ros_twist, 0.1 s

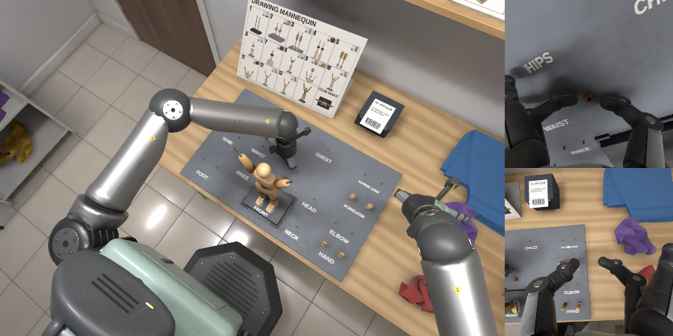R 591 -355 263, 50 0 -86, -1 -100 0, 28, tips 0 -24 145, 23 102 129, 0 22 146, -23 101 131. L 599 36 20, 0 0 -100, -51 -86 0, 29, tips 0 24 129, 23 -102 129, 0 -23 130, -23 -102 129. Base. Camera 258 -161 1049, 22 25 -94, 55 -83 -9

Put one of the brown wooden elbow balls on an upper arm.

right_twist: {linear: {x: 0.000, y: 0.000, z: 0.000}, angular: {x: 0.00, y: 0.00, z: 0.00}}
right_gripper: {position: 0.028}
right_thumb: {thumb_x: 0.000, thumb_y: 0.000, thumb_z: 0.000}
right_index: {index_x: 0.000, index_y: 0.000, index_z: 0.000}
right_middle: {middle_x: 0.000, middle_y: 0.000, middle_z: 0.000}
right_ring: {ring_x: 0.000, ring_y: 0.000, ring_z: 0.000}
left_twist: {linear: {x: 0.001, y: 0.000, z: -0.025}, angular: {x: 0.00, y: 0.00, z: 0.00}}
left_gripper: {position: 0.029}
left_thumb: {thumb_x: 0.000, thumb_y: 0.000, thumb_z: 0.000}
left_index: {index_x: 0.000, index_y: 0.000, index_z: 0.000}
left_middle: {middle_x: 0.000, middle_y: 0.000, middle_z: 0.000}
left_ring: {ring_x: 0.000, ring_y: 0.000, ring_z: 0.000}
cmd_vel: {linear: {x: 0.000, y: 0.000}, angular: {z: 0.00}}
